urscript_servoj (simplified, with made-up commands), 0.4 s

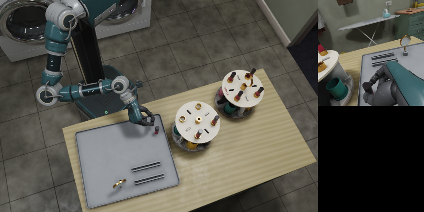R joints 17 42 -37 121 -4 -72 121, 563 -158 921, 61 43 -66, 58 -81 1, 6, tips 15 31 124, 16 59 125, 6 44 67, -9 40 59, -21 39 54. Torso joints 719. Base. Camera 853 -566 2175, -23 35 -91, 75 66 7
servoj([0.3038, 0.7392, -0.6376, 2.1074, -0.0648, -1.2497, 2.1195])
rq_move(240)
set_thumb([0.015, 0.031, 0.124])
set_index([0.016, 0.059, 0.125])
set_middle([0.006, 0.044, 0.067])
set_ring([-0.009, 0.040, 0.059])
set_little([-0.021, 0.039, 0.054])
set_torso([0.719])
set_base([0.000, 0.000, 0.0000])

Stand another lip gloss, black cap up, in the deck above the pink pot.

servoj([0.5080, 0.6744, -0.6437, 2.1362, 0.0829, -1.4097, 2.0030])
rq_move(255)
set_thumb([0.016, 0.045, 0.119])
set_index([0.018, 0.045, 0.120])
set_middle([0.006, 0.044, 0.063])
set_ring([-0.010, 0.041, 0.056])
set_little([-0.021, 0.040, 0.052])
set_torso([0.721])
